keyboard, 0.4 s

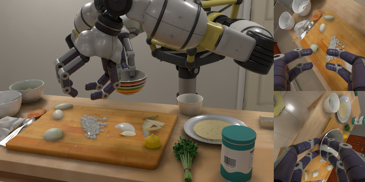R -75 414 1283, 19 84 -51, 29 -54 -79, 2, tips 30 -13 234, 29 15 234, -29 13 235, -29 -14 234. L -208 387 1018, -45 89 6, 79 37 48, 48, tips 29 37 210, 29 -37 211, -29 -37 211, -29 37 211. Camera 558, -2 36 93, 100 4 0

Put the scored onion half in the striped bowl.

R> x2 L> a64 f62 s14 k2 l14
